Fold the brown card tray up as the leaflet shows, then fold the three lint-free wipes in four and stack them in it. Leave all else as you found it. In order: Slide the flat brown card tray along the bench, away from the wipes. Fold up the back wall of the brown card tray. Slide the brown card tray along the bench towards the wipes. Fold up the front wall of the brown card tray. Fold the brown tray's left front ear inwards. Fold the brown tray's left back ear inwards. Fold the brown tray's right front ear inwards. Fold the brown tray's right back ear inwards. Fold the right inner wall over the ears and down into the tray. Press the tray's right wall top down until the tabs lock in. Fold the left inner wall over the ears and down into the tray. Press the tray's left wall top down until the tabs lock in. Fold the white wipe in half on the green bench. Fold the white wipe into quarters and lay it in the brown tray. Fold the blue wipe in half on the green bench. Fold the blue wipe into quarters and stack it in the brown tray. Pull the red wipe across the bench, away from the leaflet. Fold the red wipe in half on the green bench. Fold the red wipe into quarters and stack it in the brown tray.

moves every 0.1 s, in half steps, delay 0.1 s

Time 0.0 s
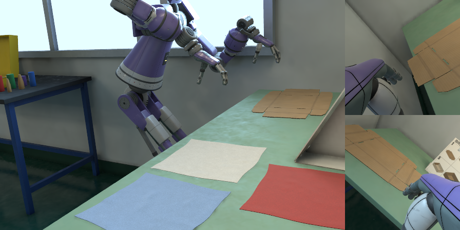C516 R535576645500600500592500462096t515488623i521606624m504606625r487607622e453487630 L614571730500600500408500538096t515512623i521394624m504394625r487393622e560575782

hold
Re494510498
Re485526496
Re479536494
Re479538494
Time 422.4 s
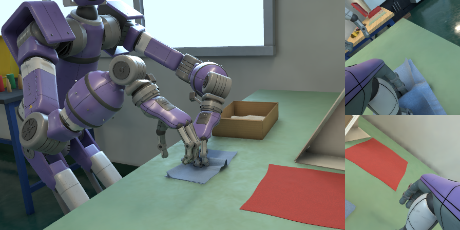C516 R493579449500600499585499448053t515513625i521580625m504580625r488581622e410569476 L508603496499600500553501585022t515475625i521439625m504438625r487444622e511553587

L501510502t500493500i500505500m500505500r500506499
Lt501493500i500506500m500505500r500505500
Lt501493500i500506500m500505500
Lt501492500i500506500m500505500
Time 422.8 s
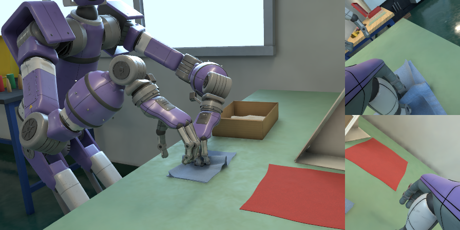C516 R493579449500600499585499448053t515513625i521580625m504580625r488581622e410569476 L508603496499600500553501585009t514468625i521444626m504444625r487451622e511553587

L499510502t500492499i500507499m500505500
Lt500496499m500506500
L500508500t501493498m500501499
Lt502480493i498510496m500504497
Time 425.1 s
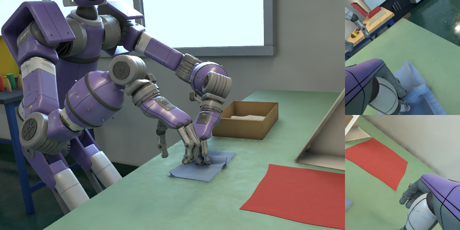C516 R493579449500600499585499448053t515513625i521580625m504580625r488581622e410569476 L508603496499600500553500585000t514463625i521449626m505449625r487453622e511553587

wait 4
L500496500
L500490500
L500480500
L499468502
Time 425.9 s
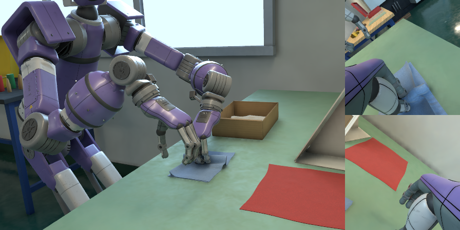C516 R493579449500600499585499448053t515513625i521580625m504580625r488581622e410569476 L508602496499600500553500585000t514463625i521449626m505449625r487453622e511552587

L500458500
L501456498
L500456500
L500456500
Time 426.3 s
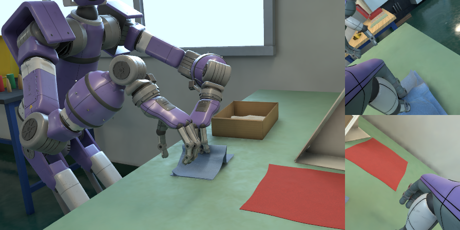C516 R493579449500600499585499448053t515513625i521580625m504580625r488581622e410569476 L508594496499600500553500585000t514463625i521449626m505449625r487453622e513550588

L500454500
L500454500
L501452502
L501452502
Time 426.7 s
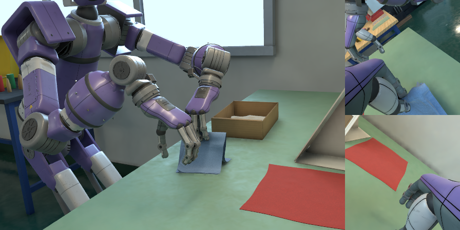C516 R493579449500600499585499448053t515513625i521580625m504580625r488581622e410569476 L508584496499600500553500585000t514463625i521449626m505449625r487453622e515546588

L503452505
L503454505
L505458505e512474503
L504464507
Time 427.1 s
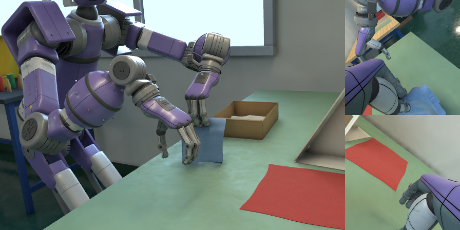C516 R493579449500600499585499448053t515513625i521580625m504580625r488581622e410569476 L509574497499600500553500585000t514463625i521449626m505449625r487453622e517542588

L507470510500498500500
L511474513498496501500
L514476518
L518478524498498501500
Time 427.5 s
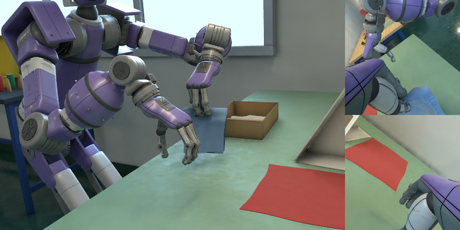C516 R493579449500600499585499448053t515513625i521580625m504580625r488581622e410569476 L510568499499600499551501586000t514463625i521449626m505449625r487453622e519538590

L523478529498498501500
L526482534498498501500
L529482537498498501500
L530486540497496503500
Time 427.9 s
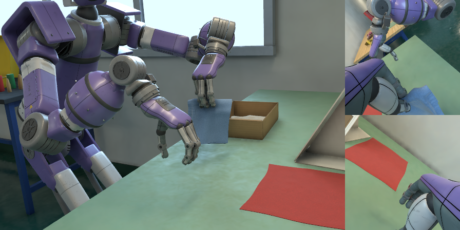C516 R493579449500600499585499448053t515513625i521580625m504580625r488581622e410569476 L515564506498600497550504587000t514463625i521449626m505449625r487453622e521537595

L532490540
L532494540498498501500
L526496532
L520498524498498501500
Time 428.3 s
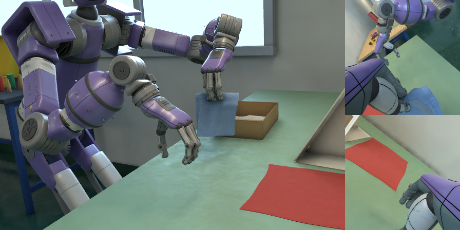C516 R493579449500600499585499448053t515513625i521580625m504580625r488581622e410569476 L522562514497600495548506587000t514463625i521449626m505449625r487453622e522537603

L511498513
hold
L500500500
hold
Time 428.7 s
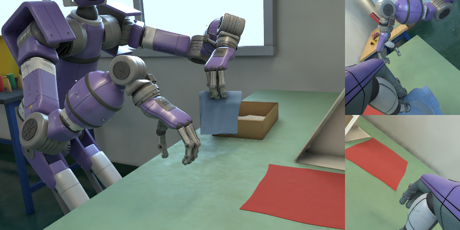C516 R493579449500600499585499448053t515513625i521580625m504580625r488581622e410569476 L524561516496600494548507588000t514463625i521449626m505449625r487453622e522538606

hold
hold
hold
hold
hold
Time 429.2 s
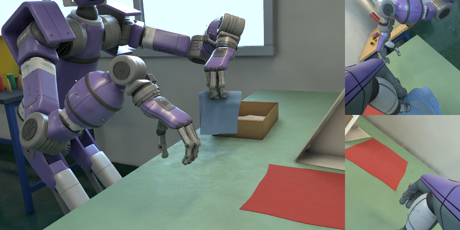C516 R493579449500600499585499448053t515513625i521580625m504580625r488581622e410569476 L523561516497600494547507588000t514463625i521449626m505449625r487453622e522537606

L505502505
L509502513498500501500
L512504522496498501500
R500500500 L515506527493498502500
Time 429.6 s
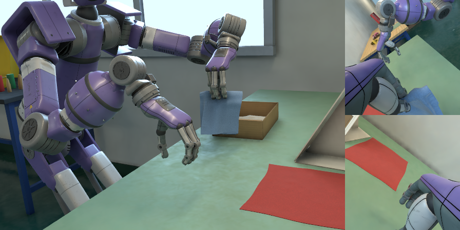C516 R493579449500600499585499448053t515513625i521580625m504580625r488581622e410569476 L525562518496600493547508588000t514463625i521449626m505449625r487453622e522538607

L519508530493500504500
L520508533495500505500e498504537
L520508533495498503500
L519510535493498502500
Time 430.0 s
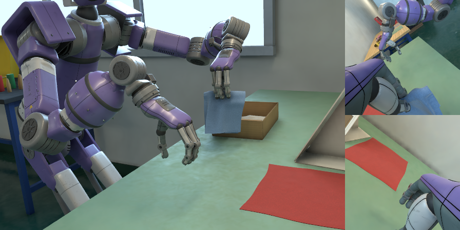C516 R493579449500600499585499448053t515513625i521580625m504580625r488581622e410569476 L528563524494599489546513588000t514463625i521449626m505449625r487453622e522540614

L519510535493500504500
L519510535493500504500
L519510535493498504500
L517510534493498504500
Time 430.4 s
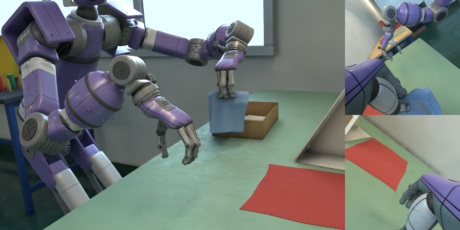C516 R493579449500600499585499448053t515513625i521580625m504580625r488581622e410569476 L532565531492598483545519587000t514463625i521449626m505449625r487453622e521541622

L519510535493500504500
L520510533493500504500
L519512535492500506500
L519512535490500506500
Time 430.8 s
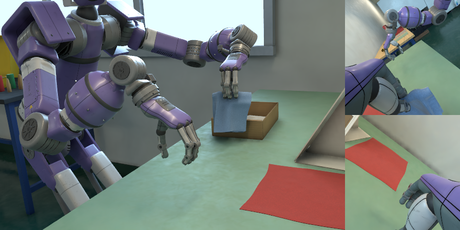C516 R493579449500600499585499448053t515513625i521580625m504580625r488581622e410569476 L536567538489597477544525586000t514463625i521449626m505449625r487453622e519543628

L517512534490500506500
L517512534491500504500
L517514534493500504500
L517514534491500504500
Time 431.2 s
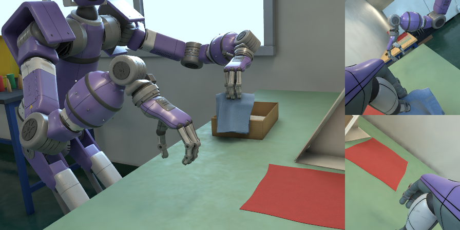C516 R493579449500600499585499448053t515513625i521580625m504580625r488581622e410569476 L540569545486594471543533584000t514463625i521449626m505449625r487453622e516545633

L517514534492500506500
L517514534493500504500e493500519
L518514532493500504500e493498517
L517516534495500503500
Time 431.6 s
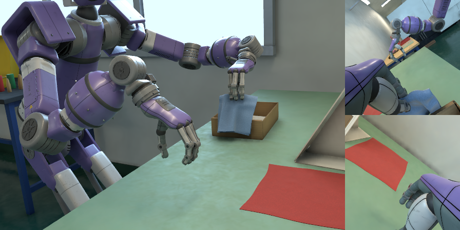C516 R493579449500600499585499448053t515513625i521580625m504580625r488581622e410569476 L543572551483592465542539582000t514463625i521449626m505449625r487453622e514546637

L515516533495500503500
L516516532493500502500
L516516532493500504500
L516518532
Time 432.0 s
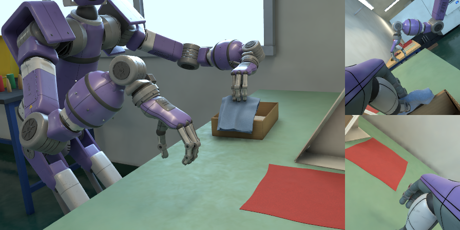C516 R493579449500600499585499448053t515513625i521580625m504580625r488581622e410569476 L547576558481590461541544580000t514463625i521449626m505449625r487453622e513547640

L517518530498500501500
L516520532
L516520532502500501500
L515518529
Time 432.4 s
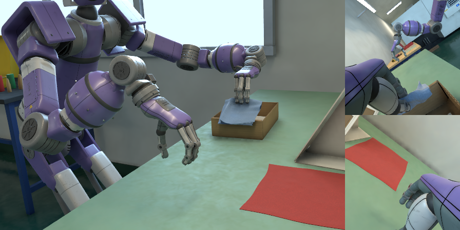C516 R493579449500600499585499448053t515513625i521580625m504580625r488581622e410569476 L550580565479589459540546579000t514463625i521449626m505449625r487453622e512548641

L515520527503500497500
L513522527505500497500
L513522527
L513522527505500497500
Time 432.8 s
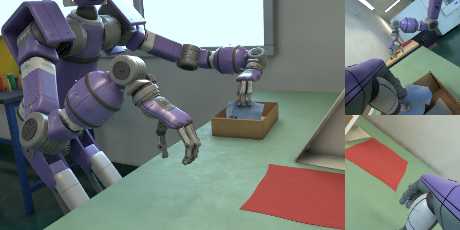C516 R493579449500600499585499448053t515513625i521580625m504580625r488581622e410569476 L553584570480590461541544580000t514463625i521449626m505449625r487453622e512548641

L514524525507500496500
L514524525510500494500
L512524524510500494500
L512526524512500495500
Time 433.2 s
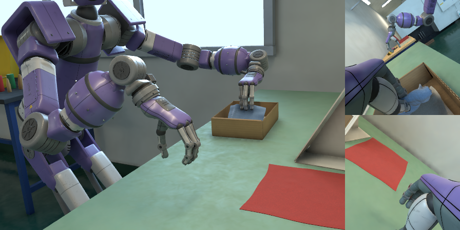C516 R493579449500600499585499448053t515513625i521580625m504580625r488581622e410569476 L556589576483592466542538582000t514463625i521449626m505449625r487453622e512548641

L512526522510500494500
L511522520509500496500
L508518517507500496500
L506514510505500497500
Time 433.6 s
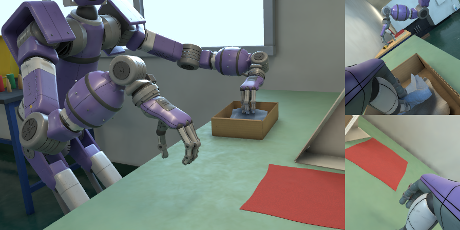C516 R493579449500600499585499448053t515513625i521580625m504580625r488581622e410569476 L558594581486595472543531585000t514463625i521449626m505449625r487453622e513547640

L503508505
L501502502502500499500
hold
hold
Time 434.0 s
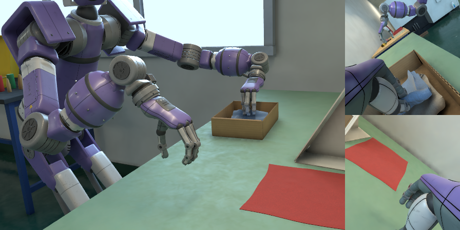C516 R493579449500600499585499448053t515513625i521580625m504580625r488581622e410569476 L559595582487596474544529585000t514463625i521449626m505449625r487453622e513547640

hold
Lt505465483i498519491m499508496r500499500
Lt503482492i499505497m499498498r500492500
Lt501503498i500490499m499488500r499480502
Lt501511500i500485500m500488500r500482500
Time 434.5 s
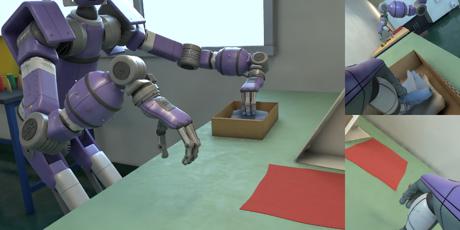C516 R493579449500600499585499448053t515513625i521580625m504580625r488581622e410569476 L559595582487596474544529585000t514462624i521447626m504446625r487448622e513547640

Lt501515501i500485499m500486501
Lt500510501i500491500m500493501r501496498
Lt500503500i500497500
Li500501500
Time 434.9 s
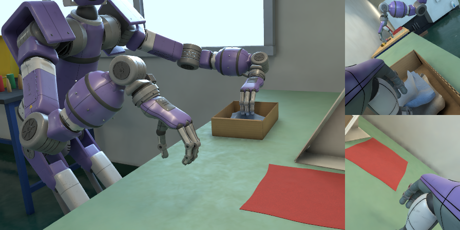C516 R493579449500600499585499448053t515513625i521580625m504580625r488581622e410569476 L559595582487596474544529585027t515474624i521432625m504432626r487432621e513547640

Li500501500m500501500
hold
L501500502
L506502510502500499500
L508502517507500498500
L511502522512500495500
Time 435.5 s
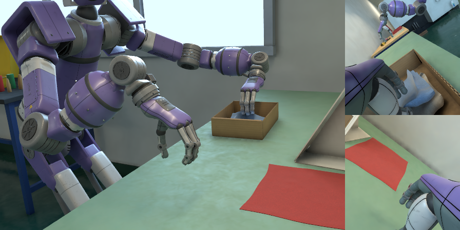C516 R493579449500600499585499448053t515513625i521580625m504580625r488581622e410569476 L560596583488596475544527586026t515474624i521433625m504433626r487432621e513547640

L508496517512500493500
L504486509512500493500e502480515
L501474502512500493500
L500464500512500493500
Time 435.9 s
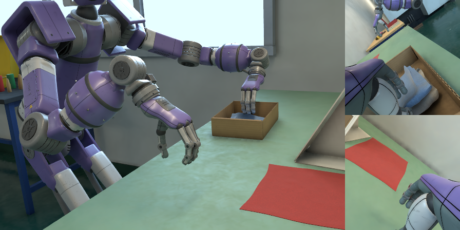C516 R493579449500600499585499448053t515513625i521580625m504580625r488581622e410569476 L561594586492598484545518588026t515474624i521433625m504433626r487432621e513544642

L499460498512500495500
L501460498509500496500
L499464498507500498500
L499466498507500498500
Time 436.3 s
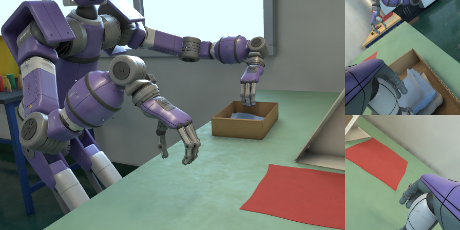C516 R493579449500600499585499448053t515513625i521580625m504580625r488581622e410569476 L561586586496600492545509589026t515474624i521433625m504433626r487432621e514540645

L499466496505500497500
L497466495505500497500
L496468493505500497500
L496468493507500498500
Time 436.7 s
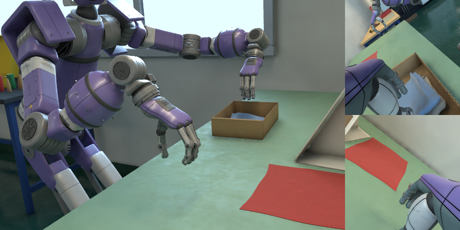C516 R493579449500600499585499448053t515513625i521580625m504580625r488581622e410569476 L561579586498600496545505589026t515474624i521433625m504433626r487432621e515537645

L496474493505500497500
L498478493503500497500
L497488497502500499500
L498494499
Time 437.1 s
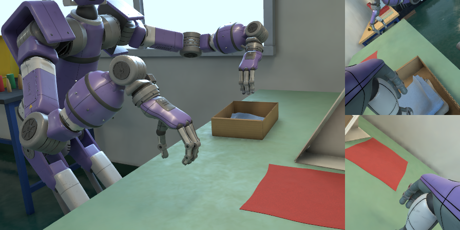C516 R493579449500600499585499448053t515513625i521580625m504580625r488581622e410569476 L560574584500600499545500589026t515474624i521433625m504433626r487432621e515535645

hold
hold
hold
R510500501502500501500 L499500489500494500500t500506500i500494500m500494500r500494500
R520500504 L497498481500488500500t500511500i500489500m500488500r500489500
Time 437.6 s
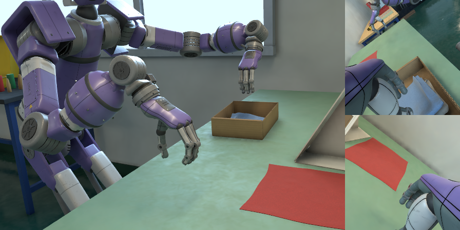C516 R493579449500600499585499448053t515513625i521580625m504580625r488581622e410569476 L560573584500600500545500589027t515474624i521432625m504433626r487432621e515535645

R532502505 L494498469500480500500t500512500i500488500m500488500r500488500
R540502505499500502500 L492498462500474500500r500493500
R546504507 L490500456500470500500i500497500
R548504507 L488498453500468500500e498500506
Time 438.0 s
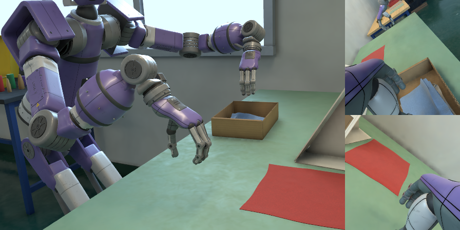C516 R500579449499600500585501448053t515513625i521580625m504580625r488581622e415568476 L559573578500600500531500595051t515486624i521420625m504420626r487420621e515536646

R548508507502500501500 L489498451498468499500e498498506
R548508507 L489498451498466499500
R546510507 L489498451498466499500
R543512508500500500500 L487500451500466500500
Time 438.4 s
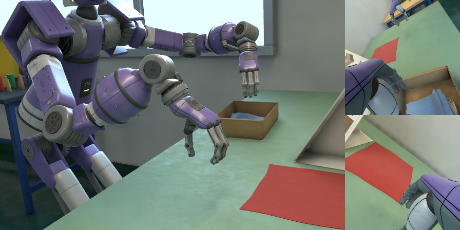C516 R510581451498600501585502448053t515513625i521580625m504580625r488581622e424566478 L556573567500600500507500600052t515487624i521420625m504420626r487420621e514536647

R540512507 L488500453500468500500
R542514508499500502500 L487500451500466500500
R540514507501500502500 L488500453500466500500
R537514508 L488500453500466500500
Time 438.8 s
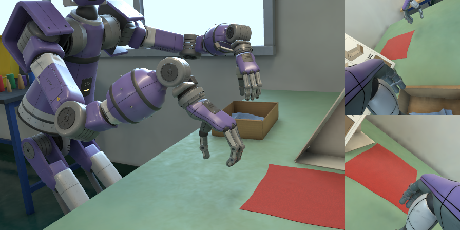C516 R519584453497600501585503448053t515513625i521580625m504580625r488581622e431564480 L554573557500600500483500599052t515487624i521420625m504420626r487420621e515537644

R535516508 L488500455498468499500
R535518508500500500500 L486502454498468499500
R533518507 L486504454500466500500
R531518509500500500500 L486504454500466500500
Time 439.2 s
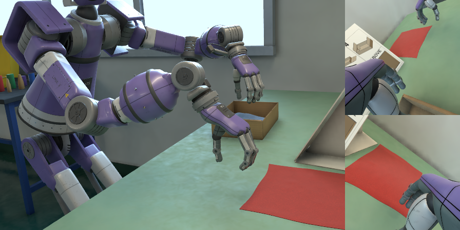C516 R526587454496600502585504448053t515513625i521580625m504580625r488581622e438561483 L551573548500600500460500592052t515487624i521420625m504420626r487420621e517540639

R531520509 L486504453500468500500
R531520509501500502500 L486504453500468500500
R529520508 L488504455500468500500e509510453
R527522508 L486506454500466500500e508510450
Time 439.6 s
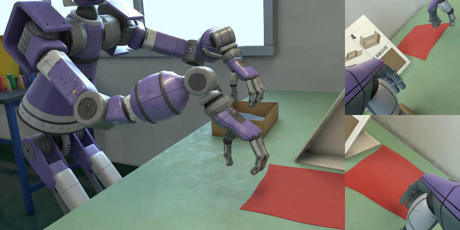C516 R533591456495600503585506448053t515513625i521580625m504580625r488581622e443559485 L548574538500600500440500580052t515487624i521420625m504420626r487420621e518543630

R525526507500500500500 L486506454498466499500
R523528507 L486506454498466499500
R521532508500500500500 L487508459500468500500
R519532507502500501500 L486508461502472501500
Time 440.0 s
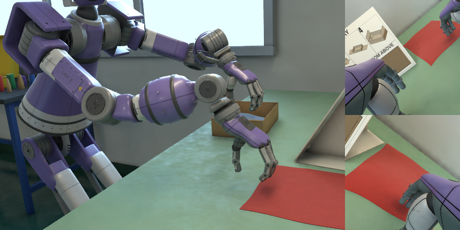C516 R538597457495600503585506448053t515513625i521580625m504580625r488581622e448557488 L546575529499600499422500563052t515487624i521420625m504420626r487420621e519545619

R515528506 L488506470501478498500
R509520505 L491504479501484498500
R505510504 L495502488500490500500
hold
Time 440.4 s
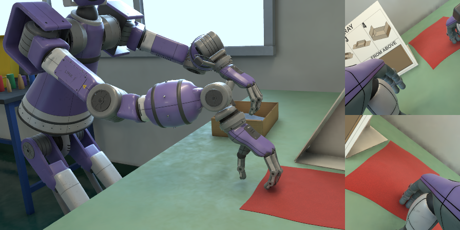C516 R540602459494600505585507448053t515513625i521580625m504580625r488581622e451556490 L543576523500600500414500550052t515487624i521420625m504420626r487420621e519547610

R500500500
R500500500499500502500
L500500500
hold
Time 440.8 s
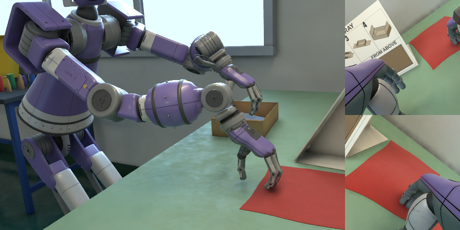C516 R541602459493600504585508448053t515513625i521580625m504580625r488581622e451555491 L543576523500600500413500550052t515487624i521420625m504420626r487420621e519547609

hold
R500502500
R500504500
R500504500
R500504500
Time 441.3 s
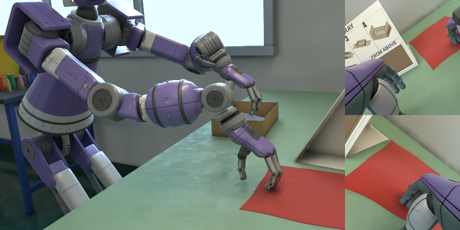C516 R541602459493600504585508448053t515513625i521580625m504580625r488581622e451555491 L543576523500600500413500550052t515487624i521420625m504420626r487420621e519547609

hold
R500504500
hold
hold
Ri500501500
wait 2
R495504503m501500501
R490504506
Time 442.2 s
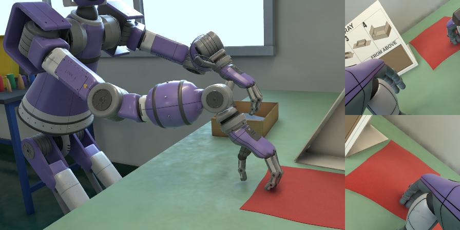C516 R541603459494600504585507448052t515513625i521580625m504580625r488581622e451555491 L543576523500600500413500550052t515487624i521420625m504420626r487420621e519547609

R483504508i501501500
R478504512
R473506515i500499500
R470506519i500499500
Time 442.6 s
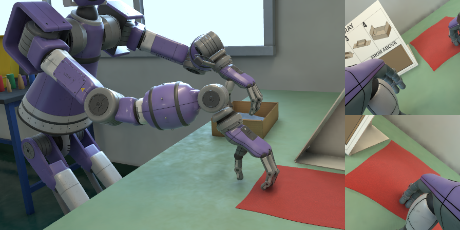C516 R538603460494600504585507448053t515513625i521581625m505581626r488581622e448559490 L543576523500600500413500550052t515487624i521420625m504420626r487420621e519547609

R470506519
R469506520m499500500
R467506520
R468506518
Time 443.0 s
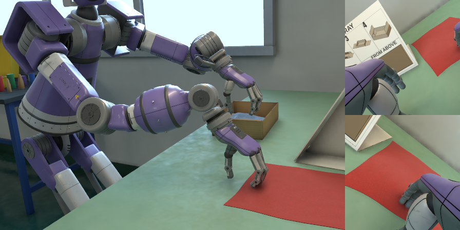C516 R532603464494600503585507448053t515513625i521580625m504580625r488581622e442565490 L543576523500600500413500550052t515487624i521420625m504420626r487420621e519547609

R468506518
R468506518i499500500
R468506518
R467506520
